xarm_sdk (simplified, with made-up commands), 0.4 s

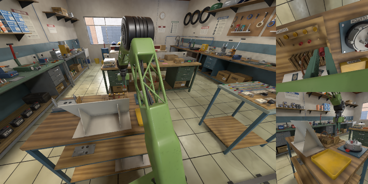R 867 -23 149, 0 -1 -100, -22 -98 1, 17. Base. Head -22 32. Camera 22 162 623, 78 -31 -54, -37 -93 0
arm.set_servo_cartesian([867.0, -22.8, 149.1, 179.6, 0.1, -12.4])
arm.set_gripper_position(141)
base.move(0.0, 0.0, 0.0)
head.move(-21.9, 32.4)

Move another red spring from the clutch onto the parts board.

arm.set_servo_cartesian([873.6, -6.1, 75.6, 179.8, 0.1, -12.4])
arm.set_gripper_position(91)
base.move(0.0, -0.1, 0.0)
